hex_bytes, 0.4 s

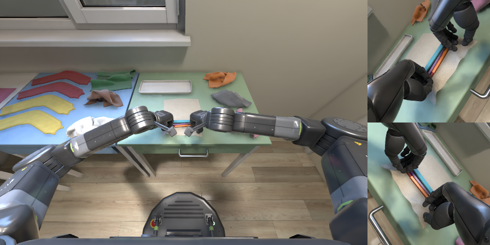R 57 514 323, 0 100 0, -42 0 91, 10, tips 12 33 123, 23 58 127, 2 59 126, -13 59 121, -27 61 109. L -76 517 324, 0 100 0, -43 0 -90, 0, tips 15 -51 119, 20 -60 124, 4 -53 123, -13 -58 121, -27 -61 109. Base. Head 0 48. Camera 1290, 0 82 58, 100 0 0

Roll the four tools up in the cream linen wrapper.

8067FD802800800800F9882B8367FE7F87767F78157D67F38007978017FE7928008017F87F9800800800DF98008008007F47F2815800800800800800800800800800800800800800800
